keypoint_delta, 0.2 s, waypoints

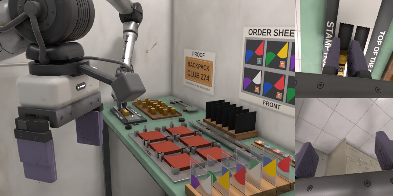R -105 156 338, 0 100 0, -35 0 -94, 94. L -137 396 1376, -13 94 31, 92 0 39, 16. Base. Camera 1326, 0 25 97, 100 2 0

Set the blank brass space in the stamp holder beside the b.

R500500500 L500504498485500494515500506 B500500500
